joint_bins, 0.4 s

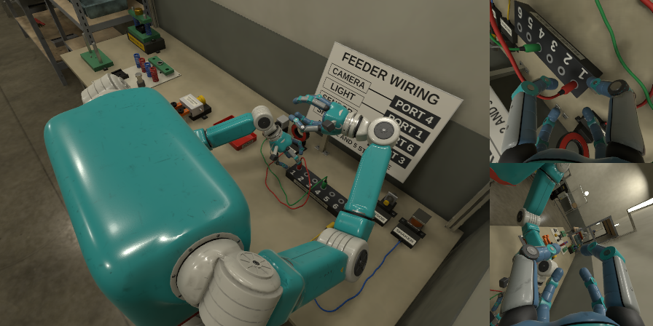R joints 51 10 -14 82 109 -85 18, 430 33 416, -39 92 -7, 87 39 31, 44, tips 0 -31 123, 27 0 123, 0 27 123, -27 0 123. L joints 26 8 -15 87 30 -75 18, 537 115 82, 40 -43 -81, -90 -1 -44, 60, tips 0 38 123, 34 0 123, 0 -35 123, -34 0 123. Torso joints 600. Base. Camera -38 -397 902, 38 54 -75, 82 -57 1

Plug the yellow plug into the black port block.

128 128 128 128 128 128 128 49 128 134 127 124 128 126 128 124 126 132 128 126 106 148 150 187 170 105 117 112 128 127 128 128 128 128 128 128 128 128 128 128 128 128 128 128
